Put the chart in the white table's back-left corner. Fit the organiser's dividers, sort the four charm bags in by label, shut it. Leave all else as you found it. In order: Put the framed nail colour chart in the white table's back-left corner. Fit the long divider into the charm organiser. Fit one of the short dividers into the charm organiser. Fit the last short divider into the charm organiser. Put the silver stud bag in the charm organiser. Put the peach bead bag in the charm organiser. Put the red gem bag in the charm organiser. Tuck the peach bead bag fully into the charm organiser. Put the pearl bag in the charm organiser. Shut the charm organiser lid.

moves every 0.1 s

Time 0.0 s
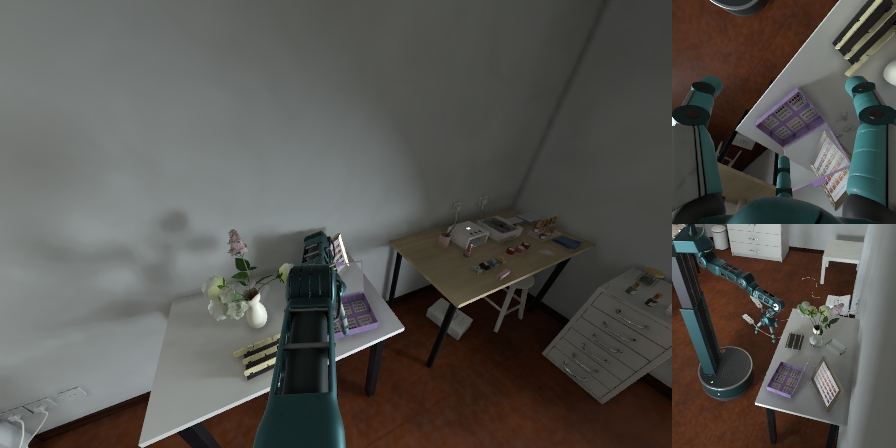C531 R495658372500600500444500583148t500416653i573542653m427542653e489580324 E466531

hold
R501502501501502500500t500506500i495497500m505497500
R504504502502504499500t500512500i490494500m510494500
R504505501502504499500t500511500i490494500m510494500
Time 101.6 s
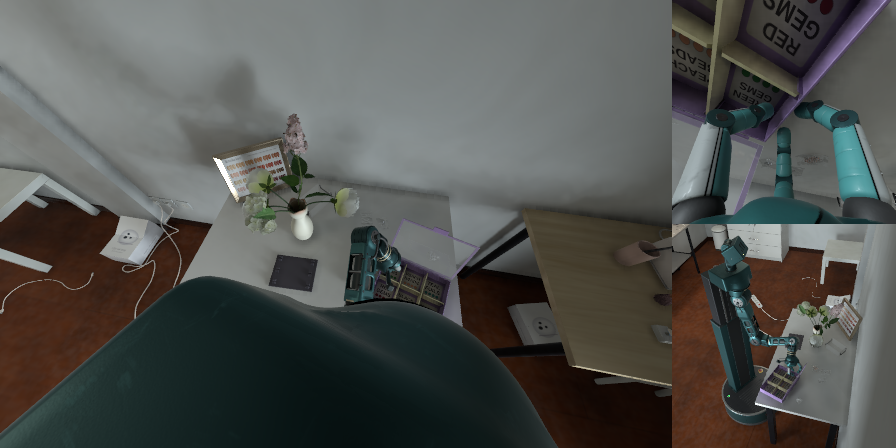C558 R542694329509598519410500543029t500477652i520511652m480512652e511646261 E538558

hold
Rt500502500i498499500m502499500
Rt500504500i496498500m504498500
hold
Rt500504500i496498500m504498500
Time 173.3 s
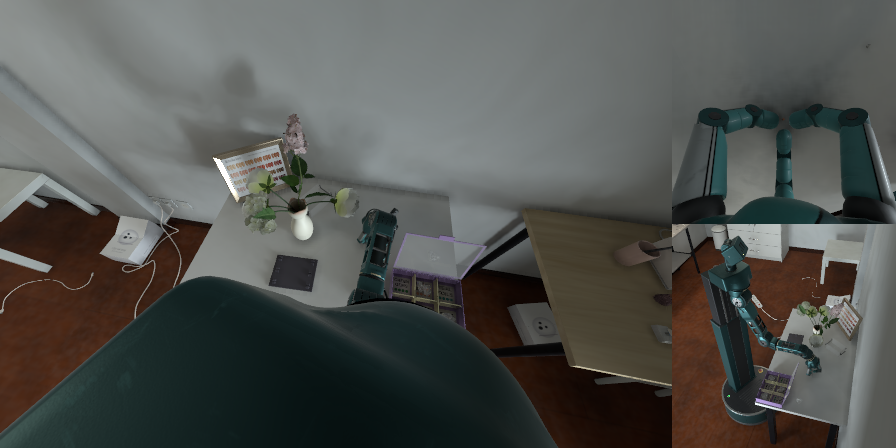C558 R535701359500600500504500400015t500484637i514508637m486508637e518640278 E538558

R500511500
R500506500
hold
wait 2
Rt500504500i496498500m504498500
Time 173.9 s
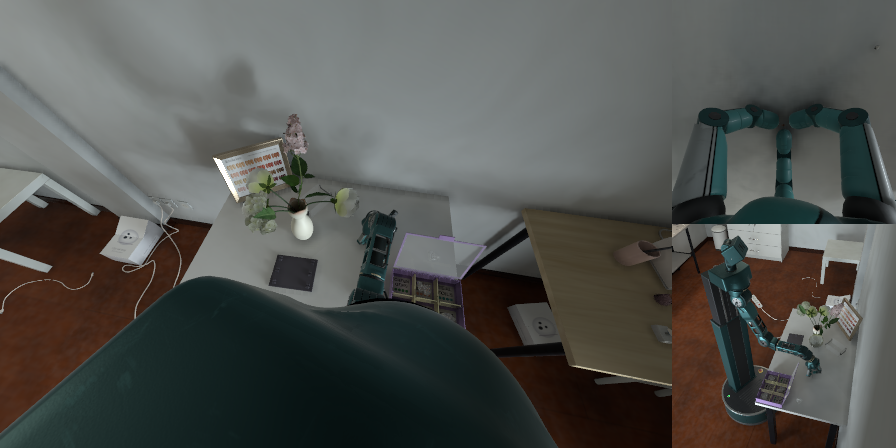C558 R535703359500600500504500400014t500485636i514508637m487508636e518640278 E538558

Rt500505500
Rt500505500i496497500m504498500
Rt500504500i496498500m504498500
Rt500504500i496498500m504498500
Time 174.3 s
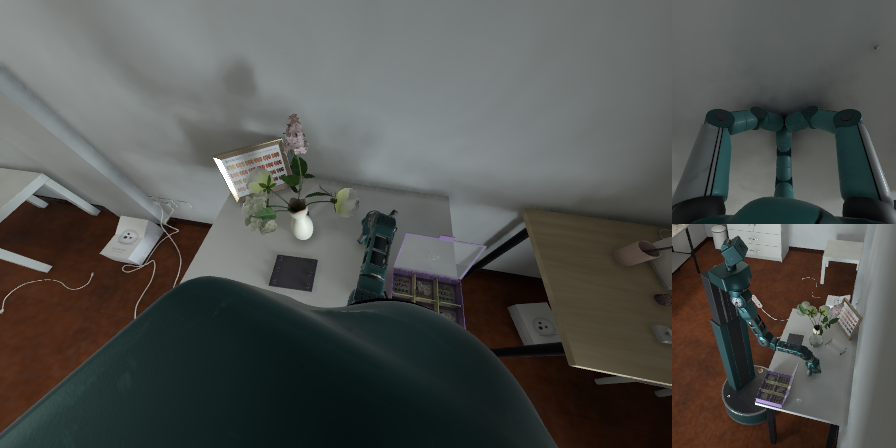C558 R535703359500600500504500400004t500490636i509505636m491505636e518640278 E538558

Rt500504500i496498500m504498500
Rt500505500i496498500m504498500
Rt500505500i495497500m504497500
Rt500501499i495497499m501500499
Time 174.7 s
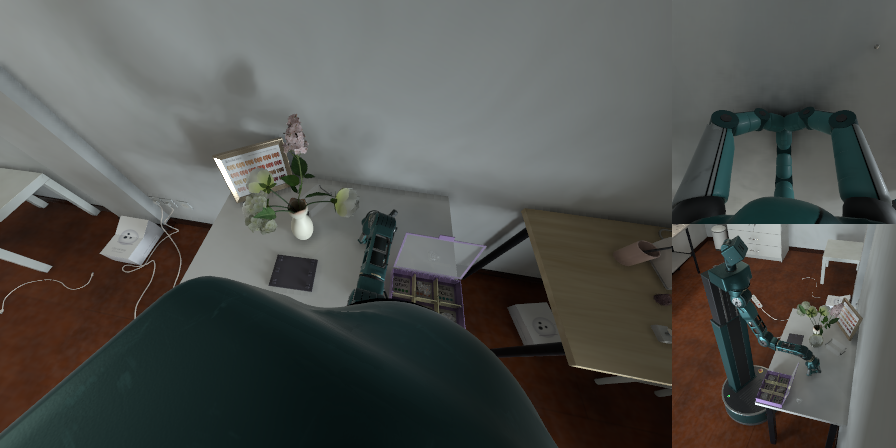C558 R535703359500600500504500400000t500493638i507504638m492504638e518640278 E538558

Rt500500499i494497499
Rt500503498i496498497m504498497
Rt500506497i495497495m507496496
hold
R500502499t500506497m507496496
R500498499
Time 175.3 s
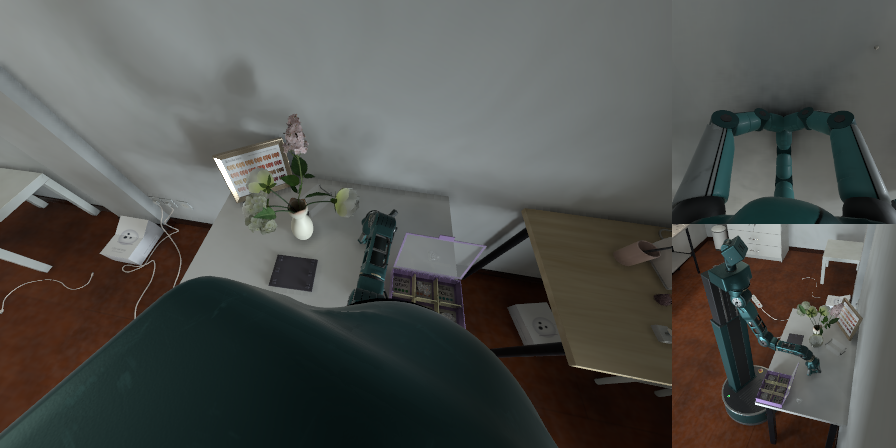C558 R535703359500600500504500400000t500493637i506503638m492505638e518640278 E538558

R500495500
R501492500
R500489501
R500486500
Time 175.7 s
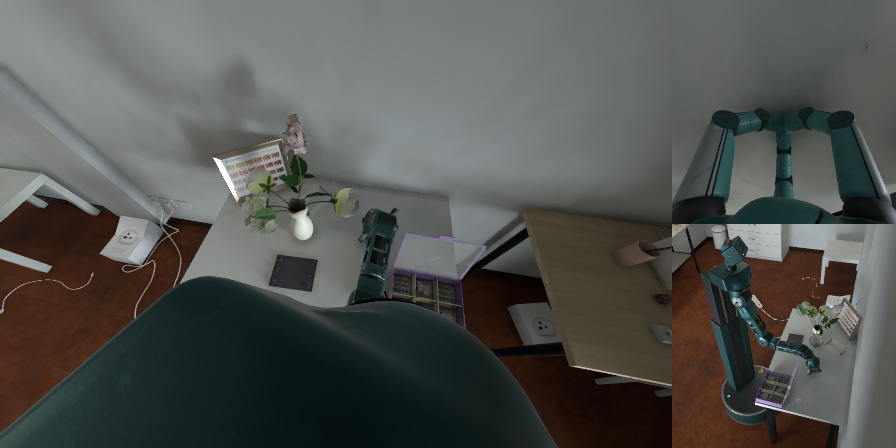C558 R535700359500600500504500400000t500494638i506504638m493504638e518640277 E538558

R500483500
R500482500
R500485500
R500491500
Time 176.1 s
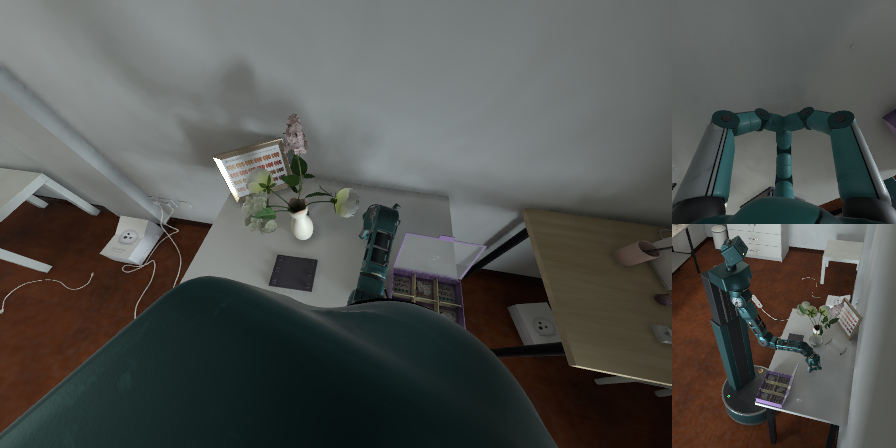C558 R535693359500600500504500400000t500494638i506504638m493504638e518640278 E538558

hold
hold
hold
R500493492501502502500
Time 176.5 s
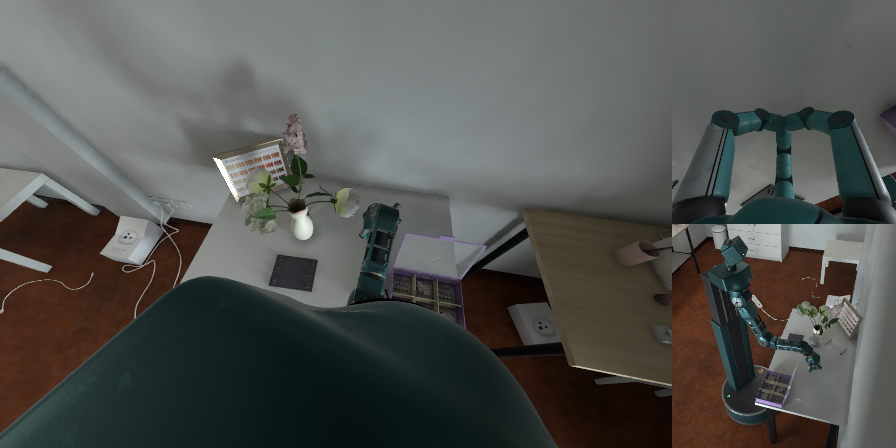C558 R535692359500600500504500400000t500494638i506504638m493504638e518640278 E538558

R500483484502504503500
R498473475503506503500
R496466469503507501500
R493463466503506499500
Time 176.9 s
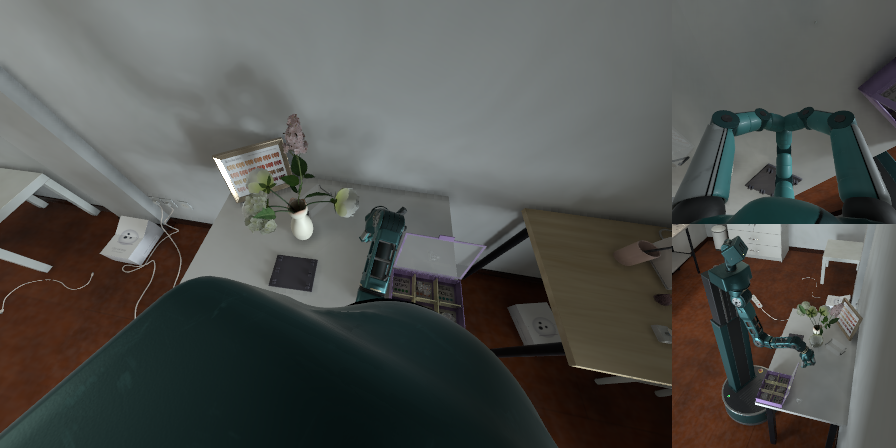C558 R534680348498600505495505400000t500494638i506504638m493504638e517643269 E538558

R493463465502505497500
R498468462502504496500
R506474458501505496500
R513484454500508498500
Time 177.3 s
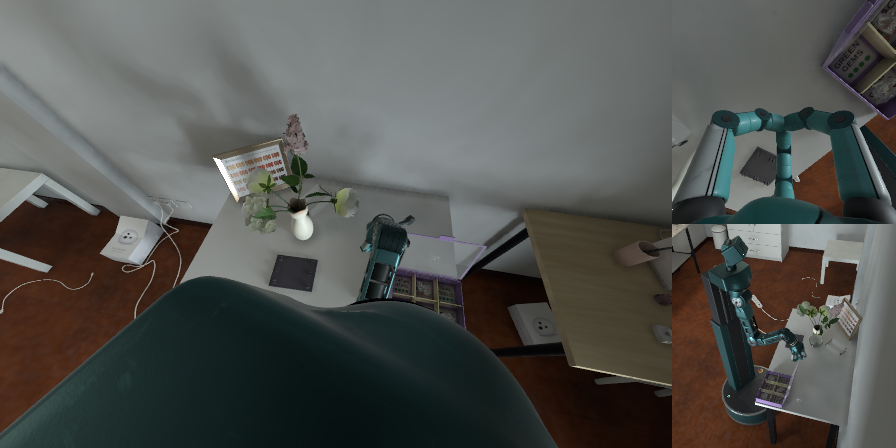C558 R535667331503600509489509401000t500494638i506504638m493504638e513646257 E538558

R519492452499511501500
R525501454499513502500
R530507459498515502500
R535513466497516502500
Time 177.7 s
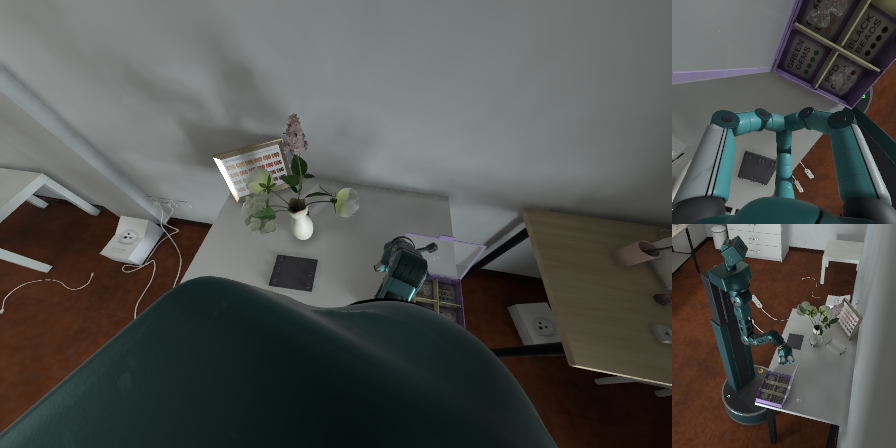C558 R545668313502600507469508405000t500494638i506504638m493504638e510648246 E538558

R540518473497516502500
R544521480497515501500
R546523485496514501500
R547524490496513500500
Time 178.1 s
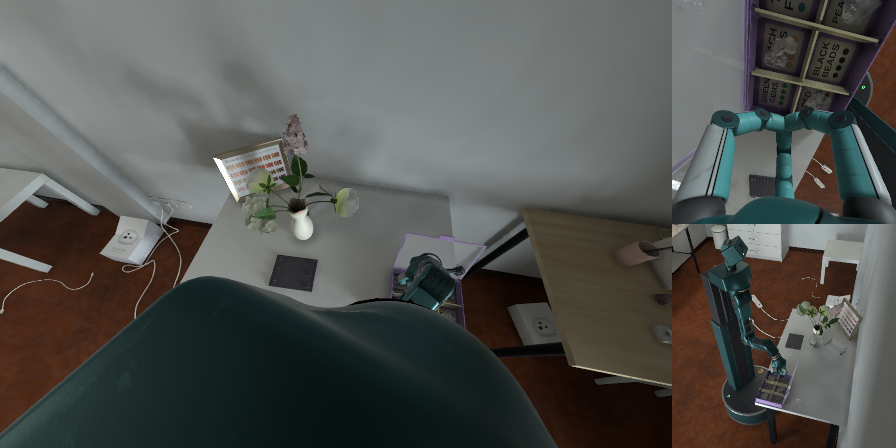C558 R564677305500600503450502414000t500494638i506504638m493504638e511647246 E538558

R545525494497511500500
R536527497498508499500
R526528499499505499500
R514526500499502499500
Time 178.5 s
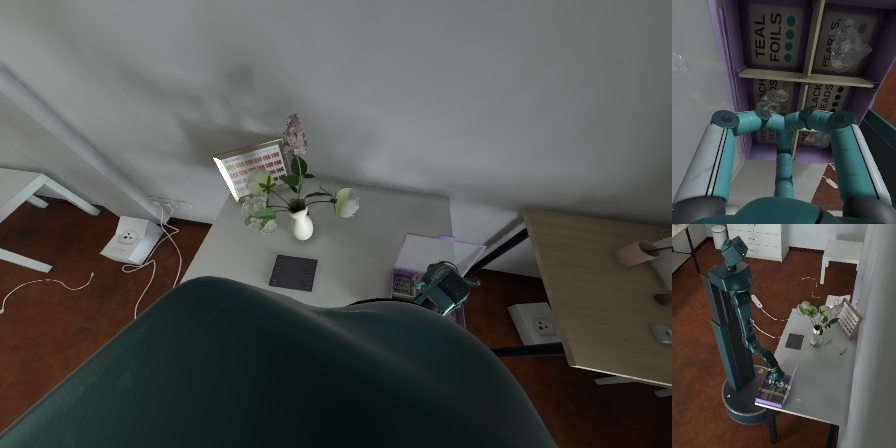C558 R577688304499600500441500419000t500494638i506504638m493504638e517647250 E538558

R506520500
R501512500
hold
hold
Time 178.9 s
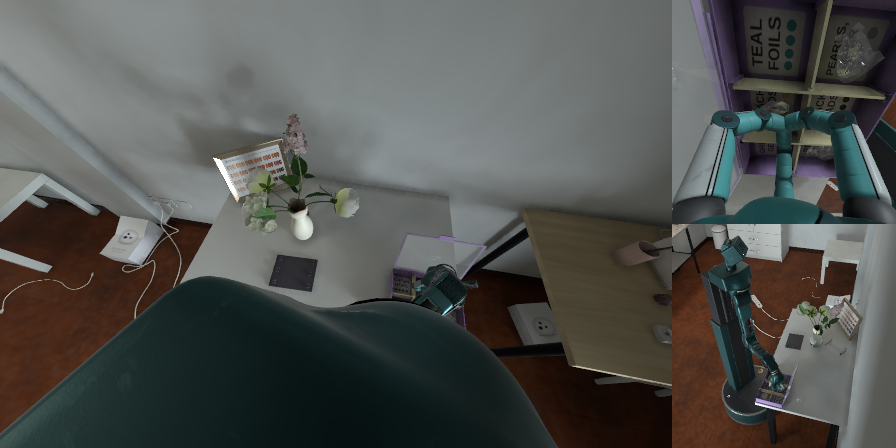C558 R578692304500600500441500419000t500494638i507504638m493504638e517647250 E538558

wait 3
Rt500504497
Rt500500498i498499496m502499497
Rt500494498i504502497m497502498
Rt500491499i507504498m494504499
Rt500491500m493504500
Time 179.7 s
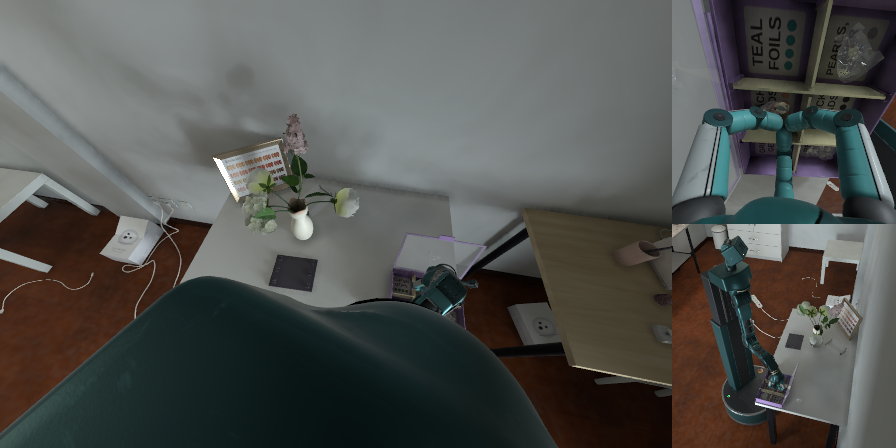C558 R578692304500600500441500419009t500487636i511506636m489506636e516647250 E538558

Rm496503501
Rt500498500
hold
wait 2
R500488500
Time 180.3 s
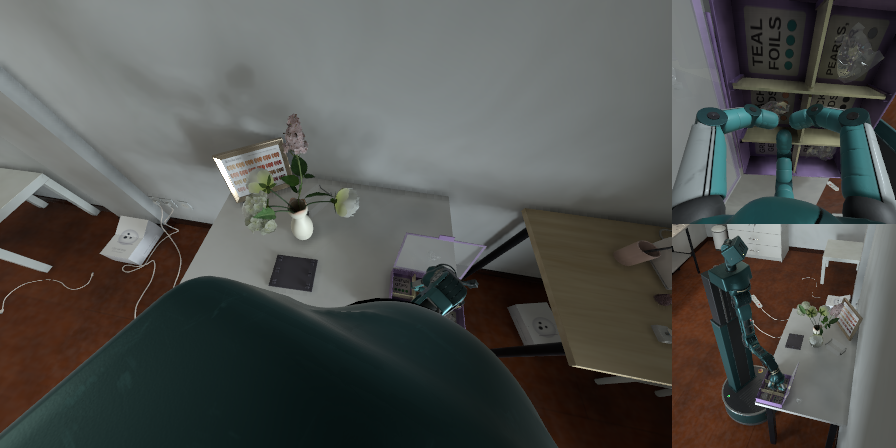C558 R578692304500600500441500419015t500484636i514508636m486508636e516647250 E538558

R500474501500499499500
R499462502498492495500
R496456503496484490500
R494454505495476486500
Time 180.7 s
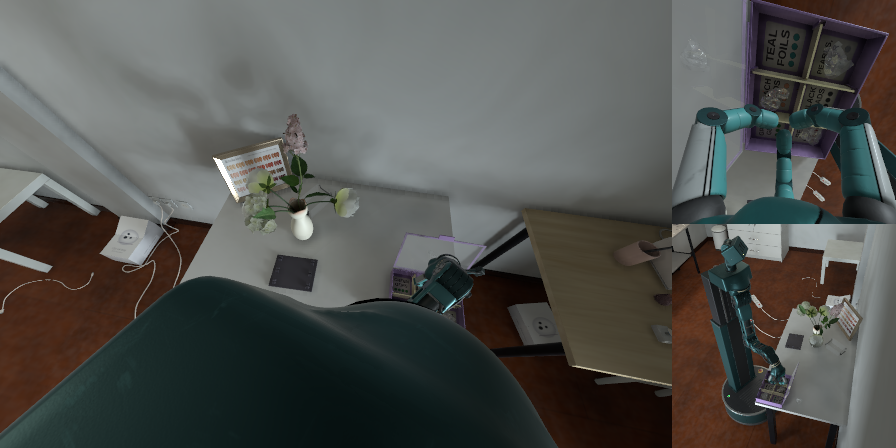C558 R577676305511599498455503411015t500484636i514508636m486508636e518647251 E538558

R493455507494471483500
R493458510493470482500
R493459513492469481500
R494461516492469482500
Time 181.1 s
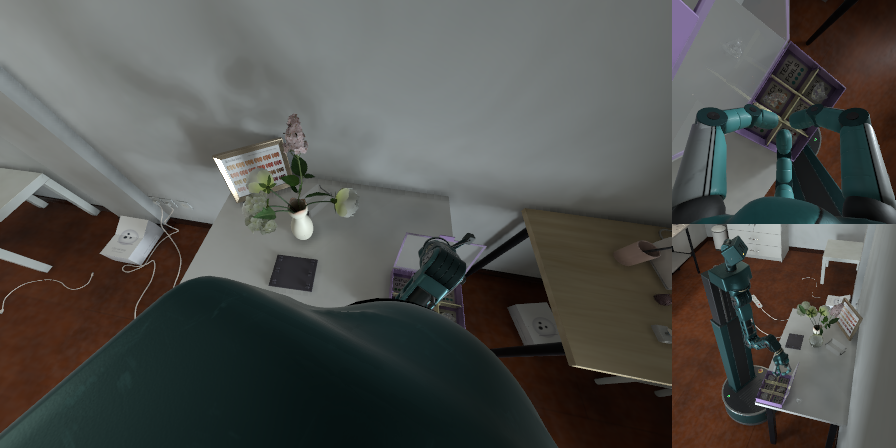C558 R575658310539592499498500400015t500484636i514508636m486508636e518646254 E538558

R495464519492469482500
R496467522492470482500
R496470524492470481500
R496473527491470481500
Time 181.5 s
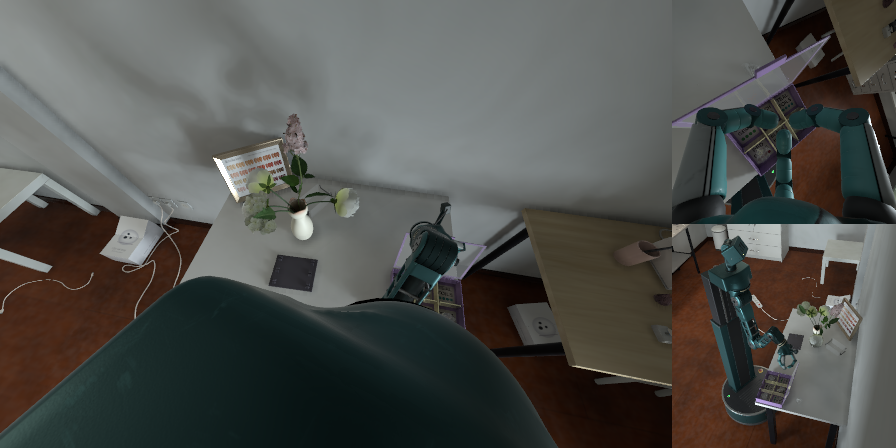C558 R573644319560579511539483409015t500484636i514508636m486508636e521645260 E538558

R496477529490469481500
R498482532489469481500
R499487534489469481500
R500493536488469481500
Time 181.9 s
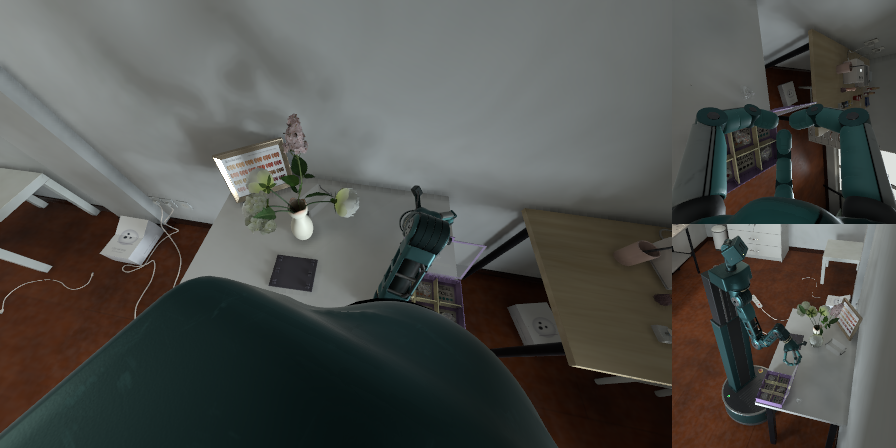C558 R573636333571563530565456438015t500484636i514508636m486508636e522643267 E538558

R501497537488469481500
R501502537487469482500
R501507537486469482500
R501511537485469482500
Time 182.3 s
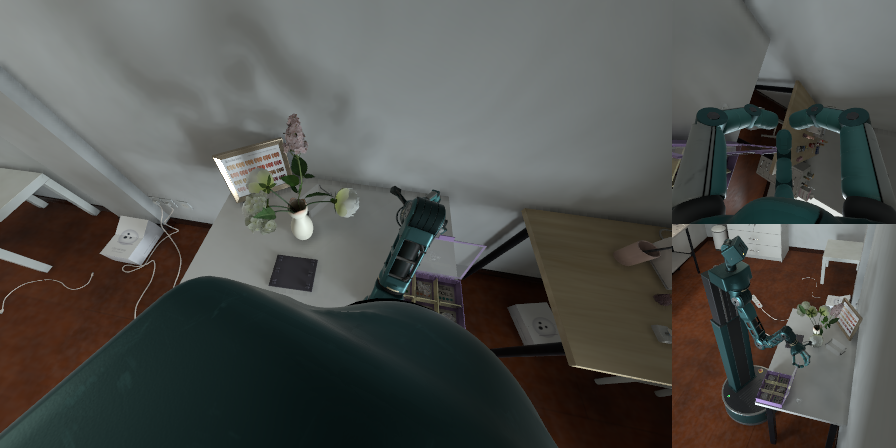C558 R573638350569552551568429480015t500484636i514508636m486508636e524641273 E538558

R501513536485469482500
R501515535485468482500
R501517533484468483500
R500519530484468483500
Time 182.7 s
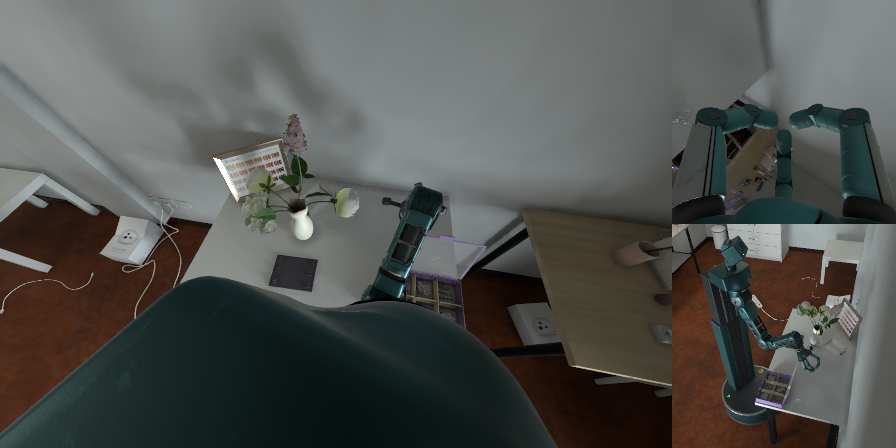C558 R573644364554549568546415525015t500484636i514508636m486508637e526638279 E538558

R500520528484468484500
R499522525485468484500
R499523522485468484500
R498524518485467484500
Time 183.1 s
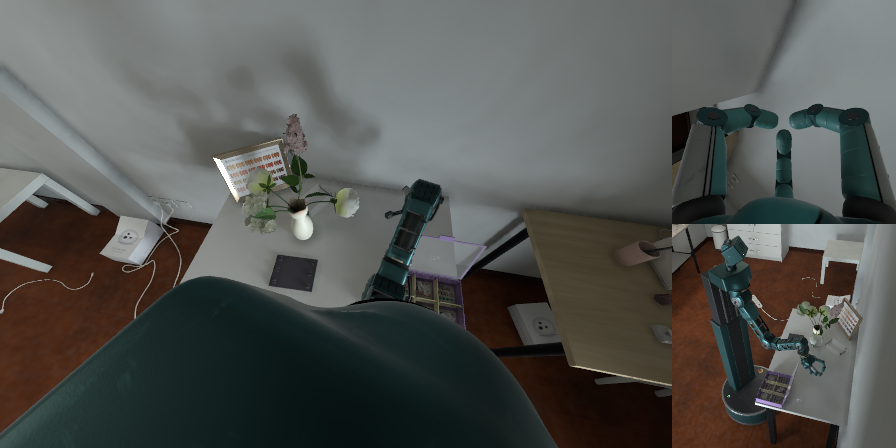C558 R572654375532555577506418556015t500484636i514508636m486508636e528634285 E538558

R497524515486467485500
R497525512486468485500
R497525510486468485500
R496525507485468485500
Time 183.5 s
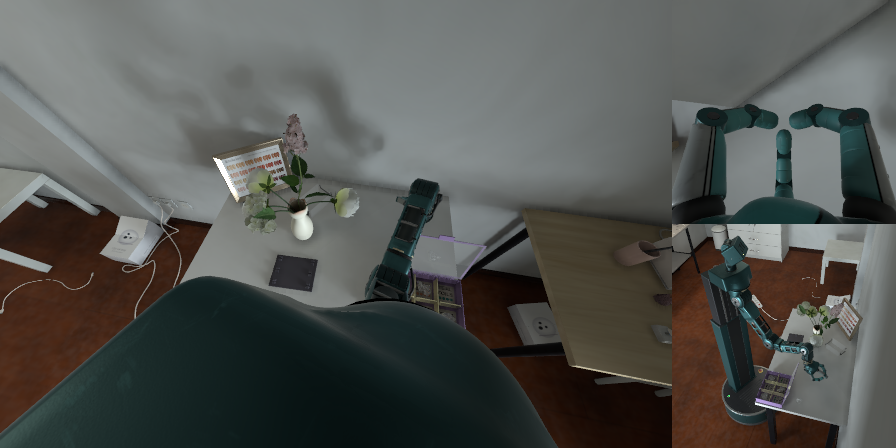C558 R570665380509566575460434564015t500484636i514508636m486508637e530631289 E538558

R495524504485468486500
R495524499485469486500
R495523496485469487500
R494523492484469487500
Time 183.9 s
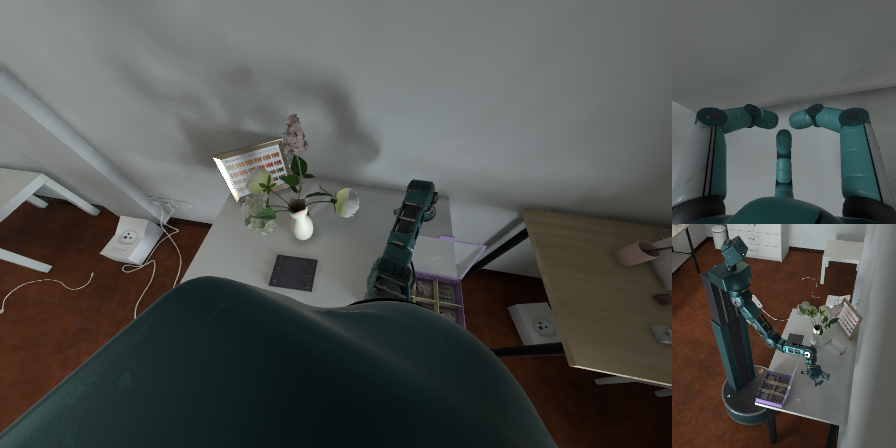C558 R567676379492581559423458548015t500484636i514508636m486508637e531628293 E538558

R494521489483470487500
R493521484483470488500
R492520482483471488500
R492521478482471488500
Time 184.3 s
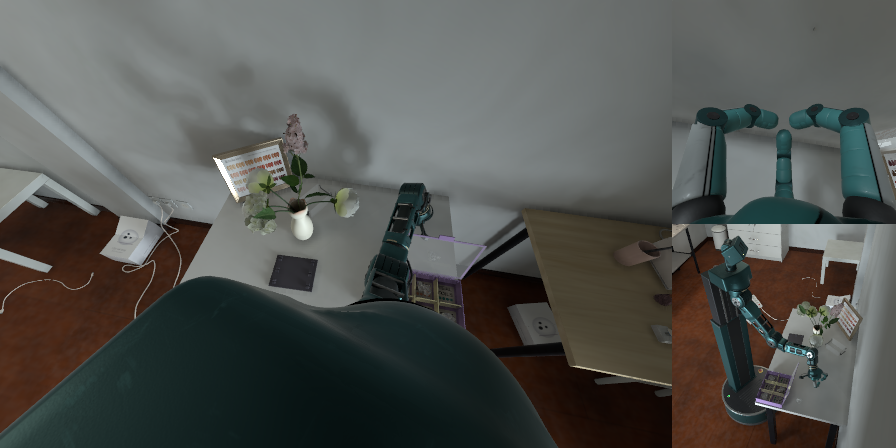C558 R564685371488594532403482517015t500484636i514508636m486508637e530628295 E538558

R492520476481472488500
R492518474482474489500
R492516474483476490500
R494513478486481491500
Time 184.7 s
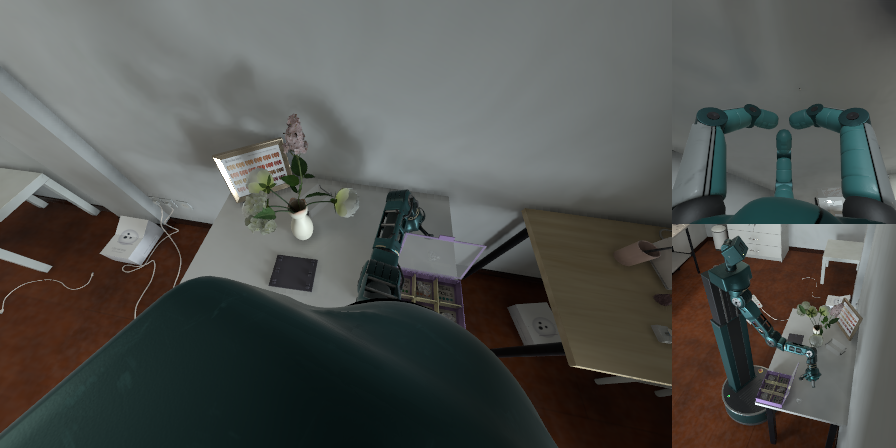C558 R562692360497600504402498483015t500484636i514508636m486508637e526630292 E538558

R496509484490487494500
R498505492495494497500
hold
hold
R500500500
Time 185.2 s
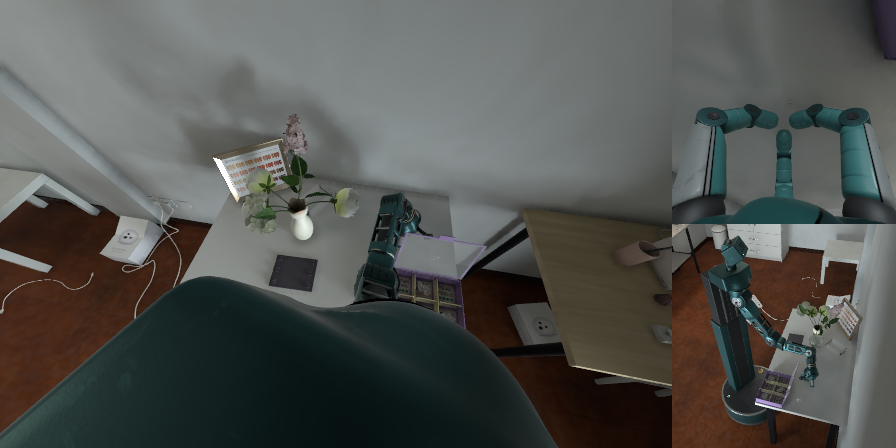C558 R561694357501600498403501475015t500484636i514508636m486508637e524632291 E538558

R500501499
R500507495
R500514492
R499518492
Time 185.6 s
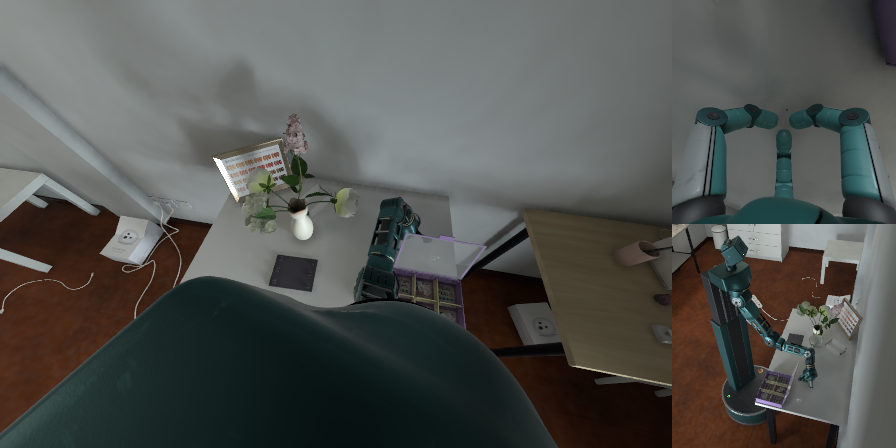C558 R561698354501600497403501475015t500484636i514508636m486508637e523633289 E538558

R499517495
R500514498
R500511499
R500506500
